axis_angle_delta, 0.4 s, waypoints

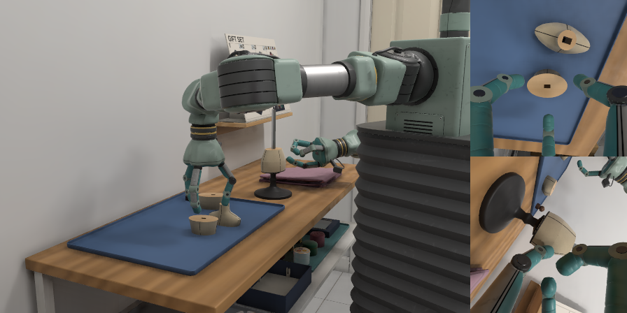R 467 79 948, 34 93 -14, 5 13 99, 10, tips 0 0 147, 16 10 108, -17 10 108. L 335 494 918, 0 0 -100, -44 -90 0, 77, tips 0 47 147, 40 -23 146, -40 -23 147. Base. Camera -539 1095 1228, 77 -61 -19, -62 -78 -1

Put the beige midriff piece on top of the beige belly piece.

right position: 0.0 0.0 0.0; gripper: 1.0; thumb: 0.0 0.0 -0.1; index: -0.1 -0.1 0.0; middle: 0.0 0.0 0.0
left position: 0.2 0.1 -4.3; rotation: -0.12 -0.06 -0.99 0.5; gripper: 7.7; index: 0.0 -0.1 0.0; middle: -0.1 0.0 0.0
base: 0.0 0.0 0.0
